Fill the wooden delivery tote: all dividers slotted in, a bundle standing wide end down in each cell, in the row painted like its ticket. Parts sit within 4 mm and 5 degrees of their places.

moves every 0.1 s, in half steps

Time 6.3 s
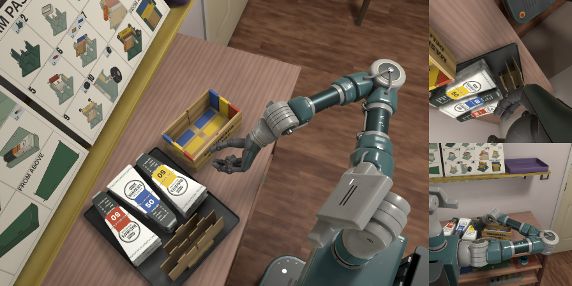C563 R487761370402521499518580442030t515525624i523569626m506569625r490540566l479539559e601737416

R450440360382502498500e435516515
R448422382380508491500e429512511
R447414402381512483500e427514509
R444412420381514475500e425514507
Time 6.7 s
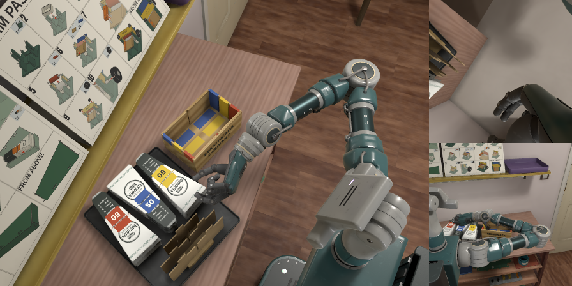C563 R477747345403521486516509402030t515525624i523569626m506569625r490540566l479539559e586740419

R440418440382516468500e422512500
R433432457385520460500
R426450471389524452500
R423472480394526444500e416504490
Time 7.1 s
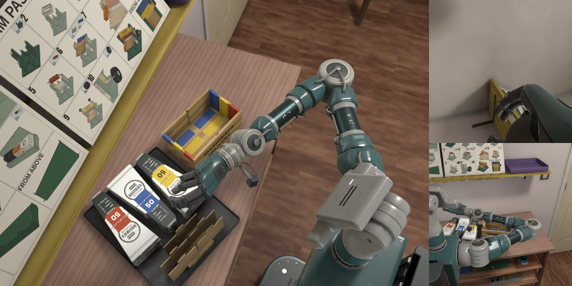C563 R464734336408533477494433426030t515525624i523569626m506569625r490540566l479539559e569740419

R423498488400530439500e419506486
R424524495408534435500e423502484
R430548497418538434500e423490480
R440568494429542431500e421482476
